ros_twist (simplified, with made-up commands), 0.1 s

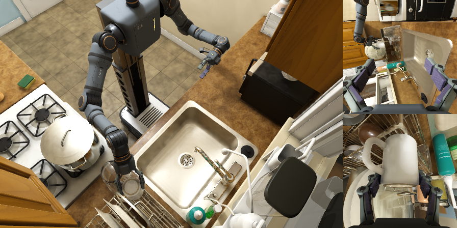R 610 -597 1207, 56 -36 -74, 54 84 0, 75. L 429 106 1136, 2 -96 -29, 3 30 -96, 106. Camera 826 -609 2156, -30 35 -89, 75 66 1

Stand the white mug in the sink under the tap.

right_twist: {linear: {x: -0.001, y: 0.005, z: 0.099}, angular: {x: 0.00, y: 0.00, z: 0.00}}
right_gripper: {position: 0.065}
left_twist: {linear: {x: 0.000, y: 0.001, z: 0.000}, angular: {x: 0.00, y: 0.00, z: 0.00}}
left_gripper: {position: 0.106}
